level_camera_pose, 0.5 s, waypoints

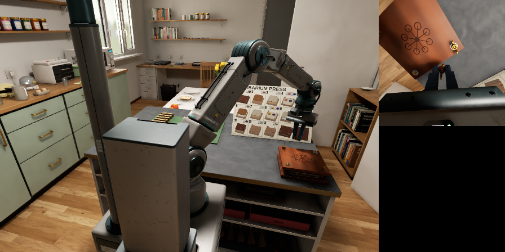R 482 441 840, -1 100 0, -70 -1 71, 14. Base. Camera 560, 0 42 91, 100 1 0
R620610460499600500430499571014 B500500500

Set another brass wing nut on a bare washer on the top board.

R640612451500600501429499571000
